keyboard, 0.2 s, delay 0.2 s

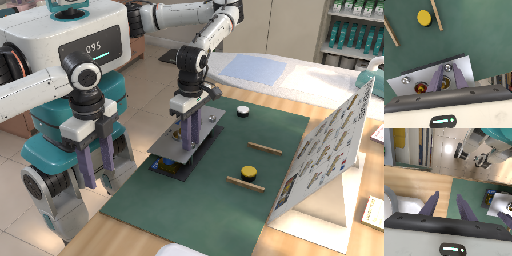R -209 589 658, 0 100 0, 44 0 90, 56. L -1 666 879, 0 100 0, -58 0 -82, 31. Base. Camera 762, 0 57 82, 100 0 0

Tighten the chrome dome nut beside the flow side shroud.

L> q25
